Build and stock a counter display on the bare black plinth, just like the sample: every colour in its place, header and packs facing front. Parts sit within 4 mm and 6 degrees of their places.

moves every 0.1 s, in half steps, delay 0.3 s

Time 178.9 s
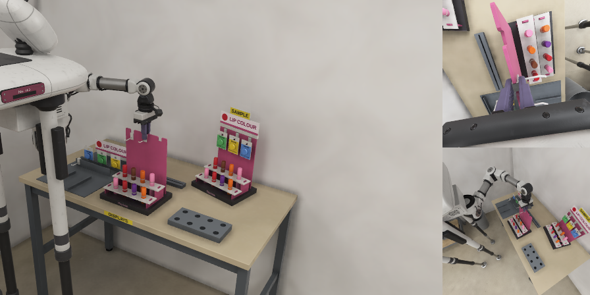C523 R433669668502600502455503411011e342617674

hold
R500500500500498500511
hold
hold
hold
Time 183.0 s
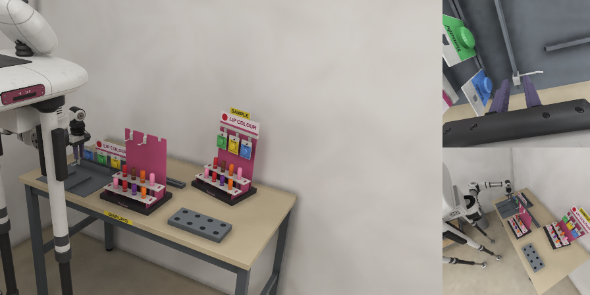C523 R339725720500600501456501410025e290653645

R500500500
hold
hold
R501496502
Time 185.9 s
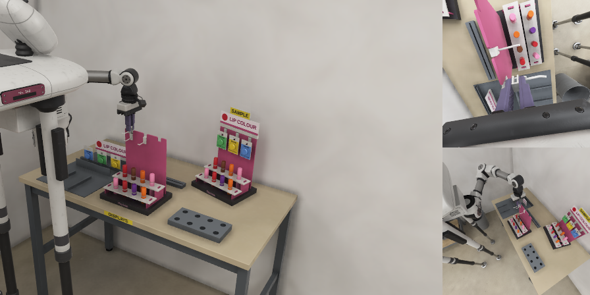C523 R419658664501600503455503411011e329611668

R579502488e584522516
R547524495
R520534499
R504526500
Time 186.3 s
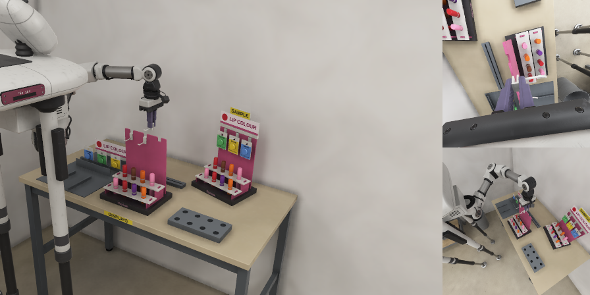C523 R443651659501600503455503411011e354607672

R500510500
hold
hold
R500494500506498508500
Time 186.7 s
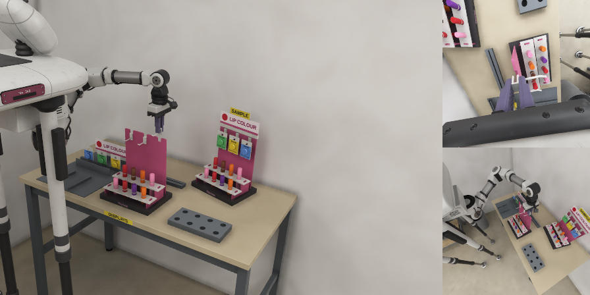C523 R449657658502600503455504411011e360610674

R500492500512498519500
R502498499512500519500
R500508500506500513500
R498508501503500505500
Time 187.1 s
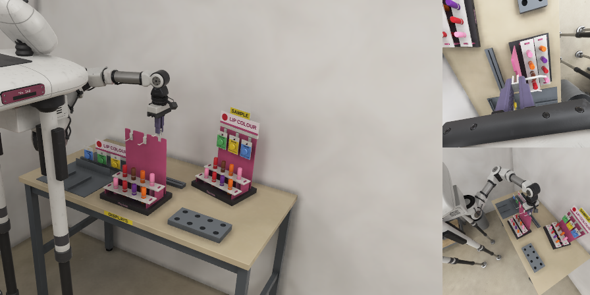C523 R449656658500600505456504410011e361609674

hold
hold
hold
hold
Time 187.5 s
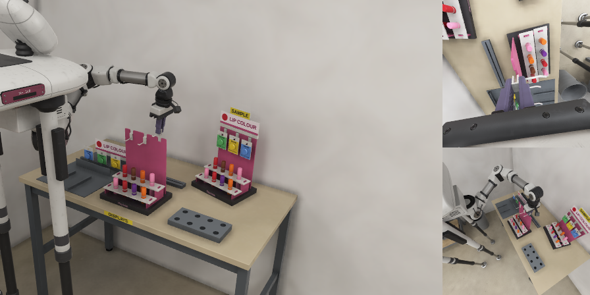C523 R449657658490599510456504410011e367606672

R500494500496500491500
R500488500492500484500
R498496501490500485500
R500506500493500490500
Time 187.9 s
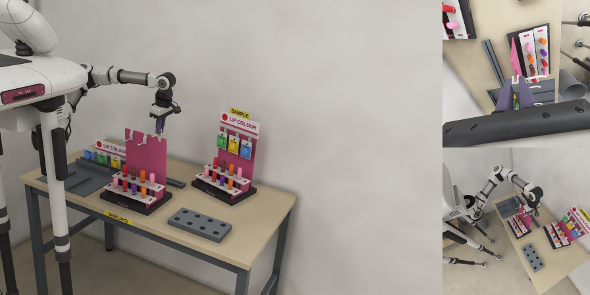C523 R449657658490599510455505411011e367606672

R500510500
R502504499499500498500
hold
hold
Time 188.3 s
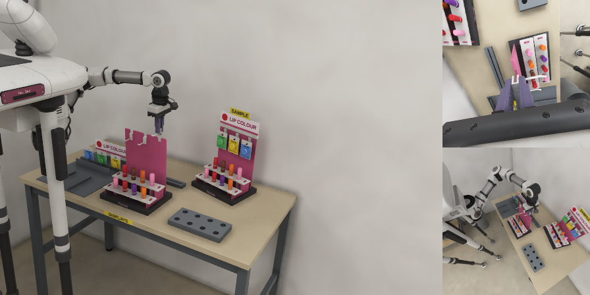C523 R449657658500600504456504410011e361609673

R500504500
R500510500
R500516500
R500518500
R500524500
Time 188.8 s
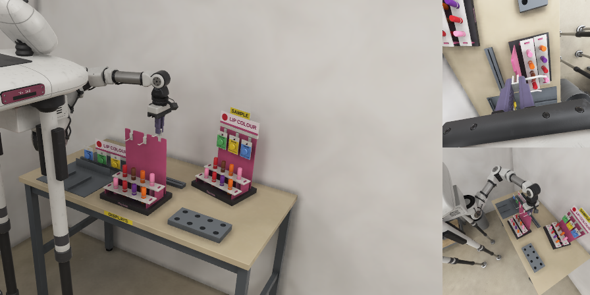C523 R449657658500600504456504410011e361610674

R500526500
R500524500
R501522502
R501528502
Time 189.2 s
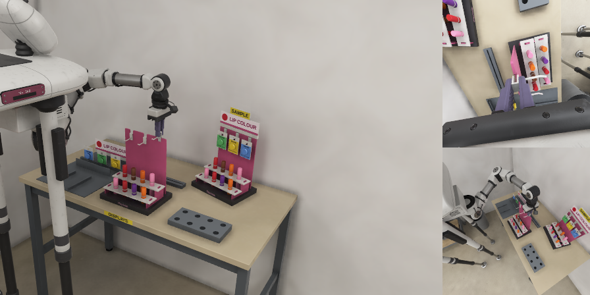C523 R449661658500600504456504410011e361612674

R501534502
R500530500501502497500
R500522500
hold
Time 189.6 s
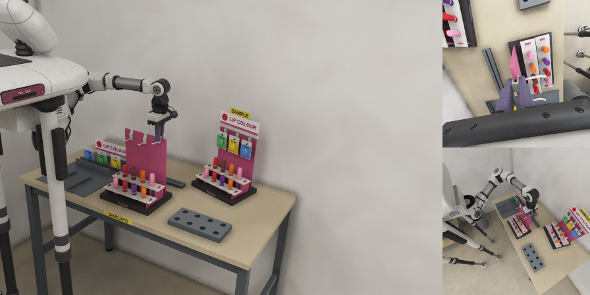C523 R449666658500600504456504410011e361614675

hold
hold
R500500500500500500511
hold
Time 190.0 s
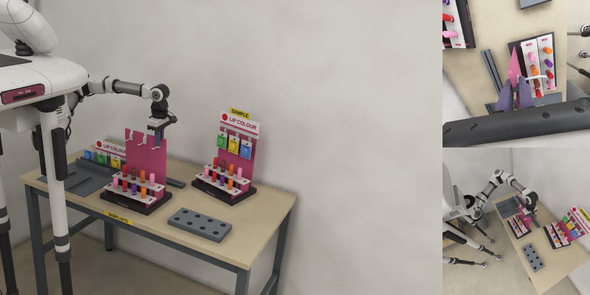C523 R449671658501600505455505411011e360616676

hold
hold
R500488500
R500462500
R499442503
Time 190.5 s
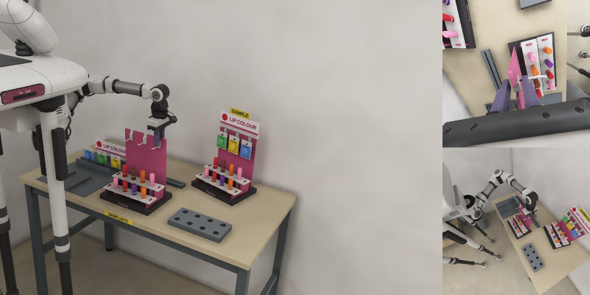C523 R449671658501600505455505411022e360616676

R496436504
R483450520
R459470543498498501500
R435492568
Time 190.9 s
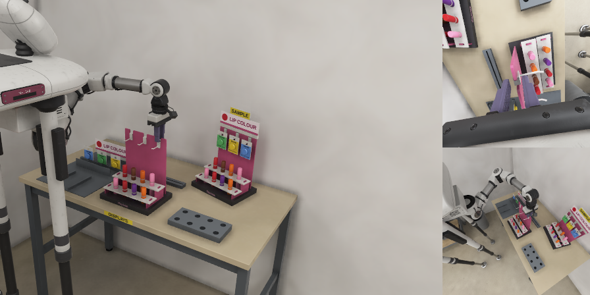C523 R449664658501600505455505411022e360613675

R419510585498500501500
R410526589
R405538587
R404548581498500501500
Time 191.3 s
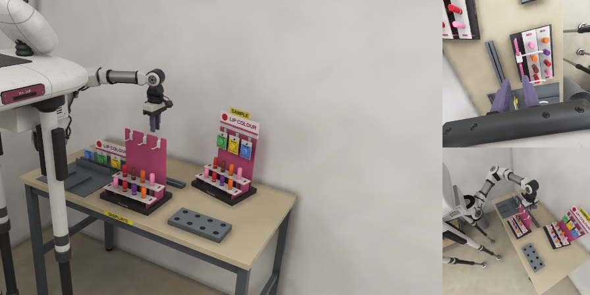C523 R441657666501600504456504410022e352612674

R404556577
R404560572
R405564569
R404566568
